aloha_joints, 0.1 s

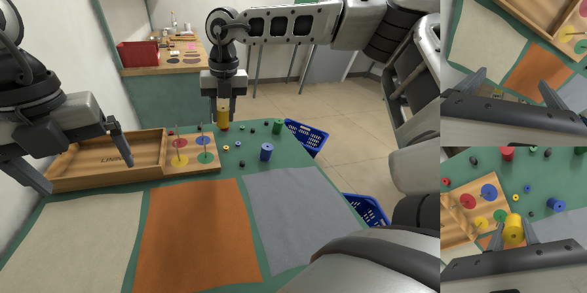R joints 117 46 -113 95 -72 86 69, 468 -236 157, 0 0 -100, -42 -91 0, 35. L joints 150 13 -136 109 -34 61 -125, 370 70 195, 0 0 -100, 0 -100 0, 110. Torso joints 330. Base. Head -28 42. Camera 114 -39 410, 66 -35 -67, -47 -88 0
[2.612, 0.226, -2.373, 1.897, -0.597, 1.062, -2.187, 1.00, 2.050, 0.802, -1.968, 1.653, -1.252, 1.508, 1.208, 0.32, 0.330, 0.000, 0.000, 0.000, -0.488, 0.734]

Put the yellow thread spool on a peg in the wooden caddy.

[2.612, 0.226, -2.373, 1.897, -0.597, 1.062, -2.188, 1.00, 2.022, 0.687, -1.938, 1.612, -1.232, 1.490, 1.280, 0.23, 0.330, 0.000, 0.000, 0.000, -0.485, 0.737]
